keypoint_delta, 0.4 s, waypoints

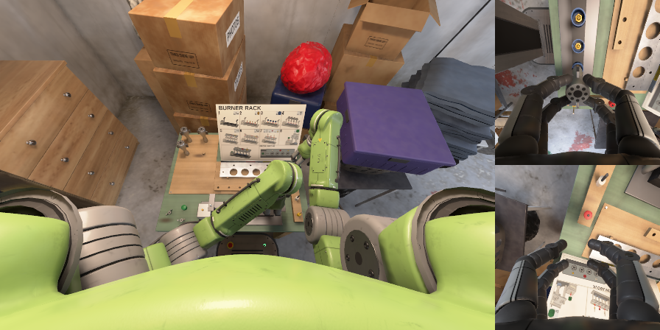R 246 649 360, 0 100 0, -94 0 -35, 30, tips 18 -23 147, 18 23 146, -18 23 146, -18 -23 147. L 87 628 165, 0 100 0, 1 0 100, 14, tips 19 15 145, 18 -15 145, -18 -15 145, -18 16 145. Base. Head 0 62. Camera 803, 0 88 47, 100 0 0

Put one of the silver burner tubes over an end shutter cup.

R498500499498499499506500503i500500500m500500500r500500500 L500503500501501486501501514t499490496i501516493m501516493r501483493 B500500500
